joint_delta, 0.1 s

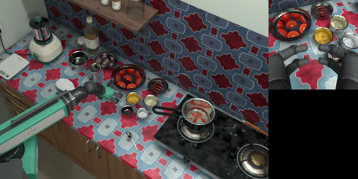R joints 60 6 6 0 -48 90, 377 -570 901, 33 -58 -74, -87 -50 0, 22, tips 18 -19 130, 18 19 130, -18 19 131, -18 -19 130. Torso joints 753. Camera -875 -470 2481, 62 -10 -78, -16 -99 0

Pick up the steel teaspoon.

R500498498500508500501i500500500m500500500r500500500 T478
